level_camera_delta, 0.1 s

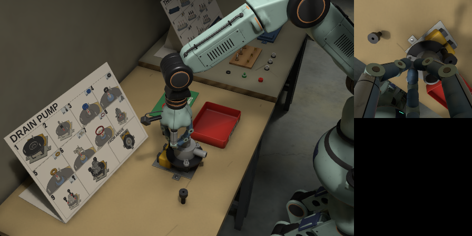R 1 822 841, 0 100 0, 14 0 99, 5, tips 0 -12 146, 8 5 146, -10 5 146. Base. Camera 976, 0 65 76, 100 -1 0

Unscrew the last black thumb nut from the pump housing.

R492499536501553500502t500500501i501501501m499501500 B500500500
